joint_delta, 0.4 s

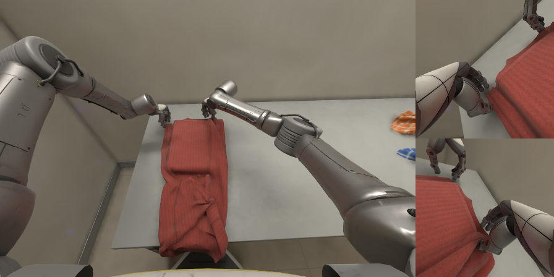R joints 64 19 -59 61 56 -54 14, 802 -9 863, -4 -3 -100, 79 61 -5, 33, tips 15 26 134, 25 75 135, 7 75 135, -11 75 131. L joints 93 40 -146 72 0 -5 149, 781 236 842, 0 -1 -100, -99 14 0, 37, tips 14 -24 134, 25 -77 136, 6 -77 136, -11 -78 132. Torso joints 749. Base. Head 0 49. Camera 136 1 1445, 66 0 -75, 0 -100 0

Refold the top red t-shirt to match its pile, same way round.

R501539506579477488555501t500500500i500500500m500500499r500500500 L498500501499500500500499t500500500i500500500m500500500r500500500 T501 B500500500 E500500
